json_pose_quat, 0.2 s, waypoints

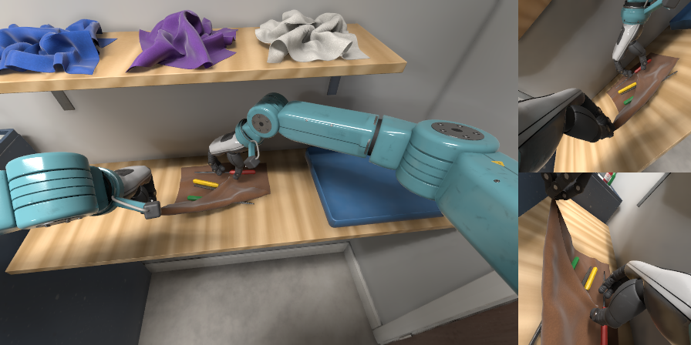R 588 24 38, 0 0 -100, 51 86 0, 31, tips 15 24 124, 21 70 125, 4 70 125. L 449 172 100, 0 0 -100, -100 0 0, 0, tips 12 -42 125, 21 -45 124, 7 -50 127. Base. Camera 167 -9 491, 67 -8 -74, -12 -99 0
{"right": {"position": [0.588, 0.024, 0.038], "rotation": [0.001, 0.262, 0.965, 0.000], "gripper": 0.031, "thumb": [0.015, 0.024, 0.124], "index": [0.021, 0.070, 0.125], "middle": [0.004, 0.070, 0.125]}, "left": {"position": [0.449, 0.172, 0.100], "rotation": [0.002, -0.708, 0.706, 0.001], "gripper": 0.000, "thumb": [0.012, -0.042, 0.125], "index": [0.021, -0.045, 0.124], "middle": [0.007, -0.050, 0.127]}, "base": [0.000, 0.000, 0.000]}

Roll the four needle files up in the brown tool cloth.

{"right": {"position": [0.588, 0.024, 0.036]}, "left": {"position": [0.449, 0.173, 0.100], "thumb": [0.018, -0.070, 0.112], "index": [0.019, -0.031, 0.117], "middle": [0.005, -0.039, 0.121]}}
